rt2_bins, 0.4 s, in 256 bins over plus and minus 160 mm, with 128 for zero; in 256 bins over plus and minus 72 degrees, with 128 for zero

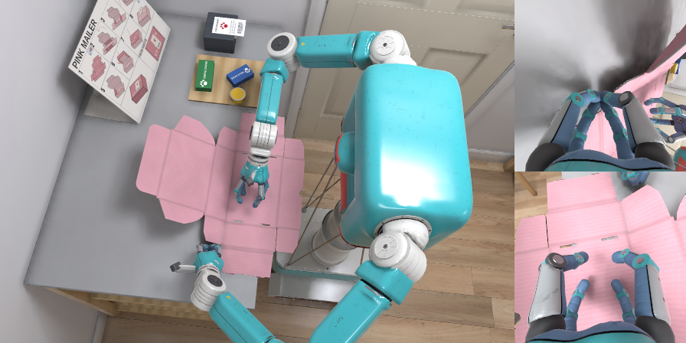R 376 63 896, 9 59 -80, 59 -68 -44, 51, tips 0 -31 123, 31 0 123, 0 34 124, -34 0 124. L 479 230 877, 14 -66 -74, 67 -48 56, 2, tips 0 8 123, 7 0 123, 0 -8 121, -8 0 122. Base. Camera 365 531 2115, 0 -42 -91, -99 -10 5

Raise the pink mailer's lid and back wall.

0 127 51 134 90 139 87 146 128 126 128 130 128 128 128 127 128 129 128 128 146 135 135 117 126 130 254 128 128 128 128 128 128 128 128 128 128 128 128 128 128 128
